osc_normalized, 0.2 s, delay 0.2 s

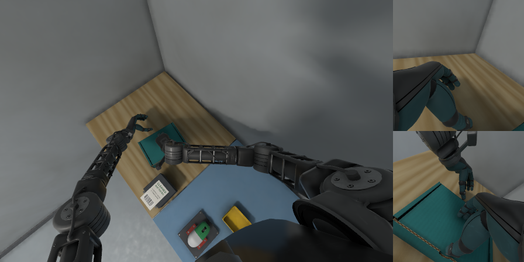R 474 -1 83, 2 0 -100, 99 10 2, 67, tips 15 11 126, 20 91 126, 4 95 125, -12 93 121. L 663 17 58, -6 -71 -70, -100 9 0, 70, tips 15 -4 124, 21 -89 125, 4 -89 125, -13 -90 121. Base. Camera 208 -30 855, 31 -19 -93, -53 -85 0

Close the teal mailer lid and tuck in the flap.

[-0.001, 0.003, 0.134, 0.000, 0.000, 0.000, -0.63, 0.000, -0.048, -0.004, 0.001, 0.031, -0.005, 0.000, 0.007, -0.001, 0.000, 0.000, 0.000, -0.029, 0.057, 0.152, 0.015, -0.027, -0.041, -0.19, -0.001, -0.065, 0.000, 0.002, 0.055, 0.001, 0.000, 0.057, 0.000, 0.000, 0.063, 0.000, 0.000, 0.000, 0.000]
